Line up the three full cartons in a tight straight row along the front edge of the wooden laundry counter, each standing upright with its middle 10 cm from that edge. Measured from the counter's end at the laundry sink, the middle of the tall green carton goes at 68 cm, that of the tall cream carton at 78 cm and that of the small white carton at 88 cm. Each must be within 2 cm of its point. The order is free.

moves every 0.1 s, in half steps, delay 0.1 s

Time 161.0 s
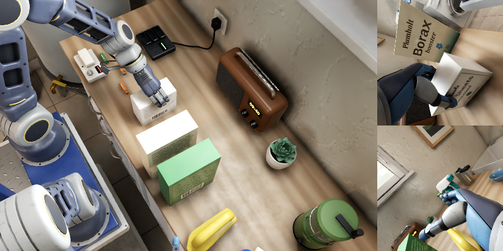C564 R510681267537490592593510464080t513490603i518589604m503590605r489590602e447615266 L480718385525596516446499584060t512497605i518424606m503425605r490424602e412612371

Lt500496500i500503500m500500499r500505500
Lt500501500i500503500m500499500r500499500
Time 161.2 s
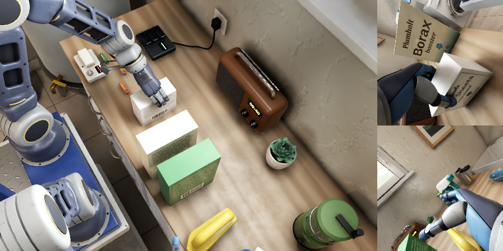C564 R510681267537490592593510464080t513490603i518589604m503590605r489590602e447615266 L480718385525596516446499584058t513496605i518425606m503426606r490426602e412612371

Li500499500m500501500r499500500
Lt500494500i500502500m500503500r500501500
Lt501486500i500506500m500505500
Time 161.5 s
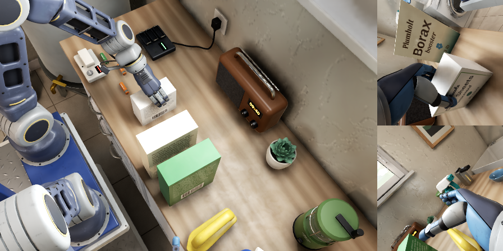C564 R510681267537490592593510464080t513490603i518589604m503590605r489590602e447615266 L480718385525596516446499584058t513496605i518425606m503426605r489426602e412612371

Lt501482499i500509500m500506499r500503500
Li500509500r500503500
Lt500483498i500510499m500507499
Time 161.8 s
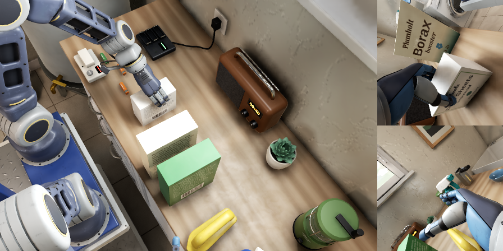C564 R510681267537490592593510464080t513490603i518589604m503590605r489590602e447615266 L480718385525596517446499584055t513494605i518426606m503426605r489426602e412612371

Lr500503500
Li500510500
L498496499i500509500
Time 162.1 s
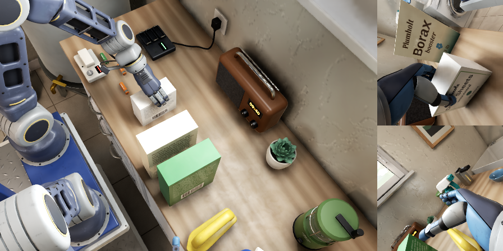C564 R510681267537490592593510464080t513490603i518589604m503590605r489590602e447615266 L480718385525596517446499584054t513494605i518427605m503427605r489427602e412612371

L498488499
L498476499
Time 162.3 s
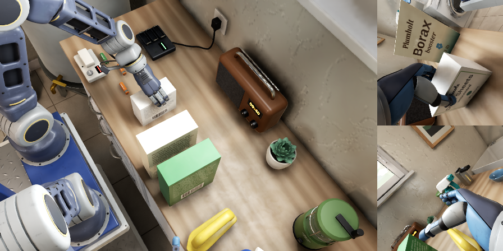C564 R510681268537490592593510464080t513490603i518589604m503590605r489590602e447615266 L480718385525596516446499584054t513494605i518427605m503427605r489427602e412612371

L498466499
L499460498
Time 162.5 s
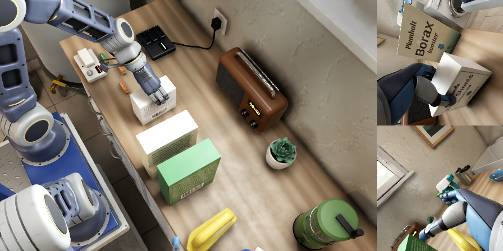C564 R510681268537490592593510464080t513490603i518589604m503590605r489590602e447615266 L480715385525596517446499584054t513494605i518427605m503427605r489427602e411611369

L499464498
L498472499
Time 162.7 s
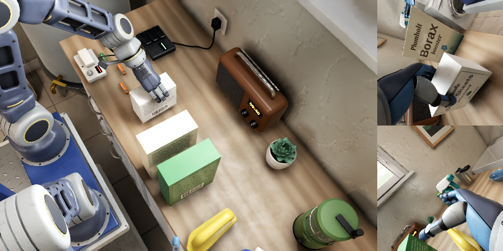C564 R510681268537490592593510464080t513490603i518589604m503590605r489590602e447615266 L480711385525595517446499584054t513494605i518427605m503427605r489427602e409610367

L498484499
hold
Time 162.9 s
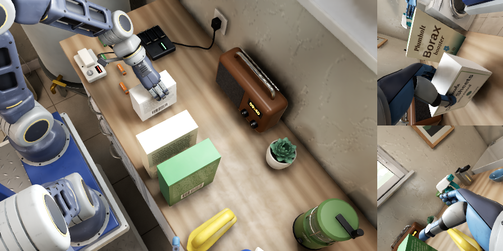C564 R510681267537490592593510464080t513490603i518589604m503590605r489590602e447615266 L480709385525595517446499584054t513494605i518427605m503427605r489427602e408610365

hold
hold
L496498491500502500500
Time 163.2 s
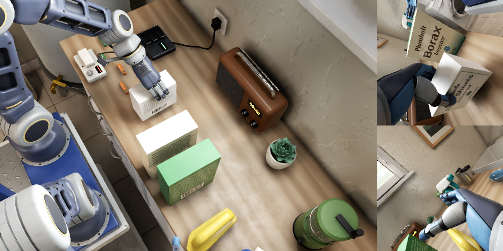C564 R510681268537490592593510464080t513490603i518589604m503590605r489590602e447615266 L480708385525596517446499584054t513494605i518427605m503427605r489427602e407610365

L497498481
L495496464
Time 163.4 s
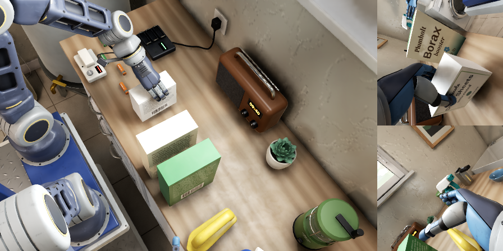C564 R510681268537490592593510464080t513490603i518589604m503590605r489590602e447615266 L480709383525596516447499584054t513494605i518427605m503427605r489427602e407610365

L495498449500502500500t498483499
L492502436
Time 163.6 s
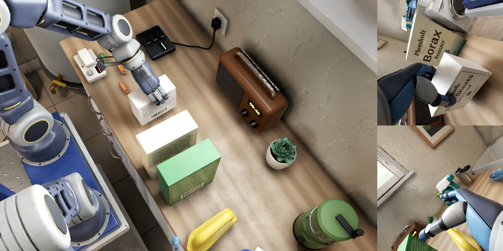C564 R510681268537490592593510464080t513490603i518589604m503590605r489590602e447615266 L480708379525596516447499585054t513494605i518427605m503427605r489427602e406609363

L494508430500502500500
L494518436500504500500
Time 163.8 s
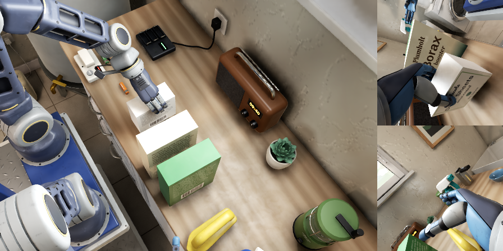C564 R510681267537490592593510464080t513490603i518589604m503590605r489590602e447615266 L479709372525596516447499585055t512494605i518427605m503427605r489427602e405609360

L494526451
L494530467
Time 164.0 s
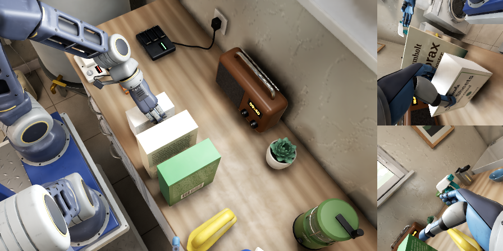C564 R510681267537490592593510464080t513490603i518589604m503590605r489590602e447615266 L479712365525596516449499586055t512494605i518427605m503427605r489427602e404609358

L496528482
L498522493
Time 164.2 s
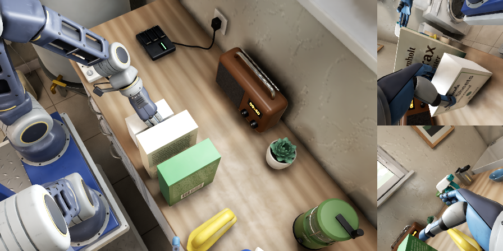C564 R510681267537490592593510464080t513490603i518589604m503590605r489590602e447615266 L478715362525596516449499586055t512494605i518427605m503427605r489427602e406609359

L496514499
L498504499
